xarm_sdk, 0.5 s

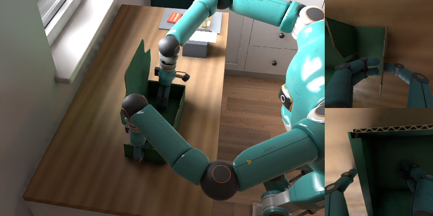R 569 -85 19, 6 0 -100, 6 100 0, 98, tips 0 -59 146, 12 58 146, -12 55 147. L 594 207 46, -1 -14 -99, 6 99 -14, 7, tips 0 17 130, 12 -7 131, -12 -7 131. Base. Camera 402 896 951, 13 -70 -71, -99 -17 -1
right.set_servo_cartesian([569.0, -85.0, 19.1, -180.0, 3.4, 176.5])
right.set_gripper_position(660)
right.move_thumb(0.0, -59.0, 145.7)
right.move_index(11.5, 57.6, 145.8)
right.move_middle(-11.5, 54.5, 147.2)
left.set_servo_cartesian([594.5, 206.5, 46.1, -171.7, -0.3, 176.6])
left.set_gripper_position(50)
left.move_thumb(0.0, 17.5, 129.9)
left.move_index(11.5, -6.9, 130.6)
left.move_middle(-11.5, -7.2, 130.7)
base.move(0.0, 0.0, 0.0)

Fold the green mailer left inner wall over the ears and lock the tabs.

right.set_servo_cartesian([568.6, -87.4, 2.9, -176.7, 2.6, 176.4])
right.set_gripper_position(685)
right.move_thumb(0.0, -58.8, 145.6)
right.move_index(11.5, 49.3, 147.0)
right.move_middle(-11.5, 69.8, 145.2)
left.set_servo_cartesian([596.3, 210.3, 42.5, -172.2, -0.4, 176.6])
left.set_gripper_position(0)
left.move_thumb(0.0, 10.2, 126.6)
left.move_index(11.5, -4.0, 127.9)
left.move_middle(-11.5, -4.3, 127.9)
base.move(-0.1, 0.0, 0.0)
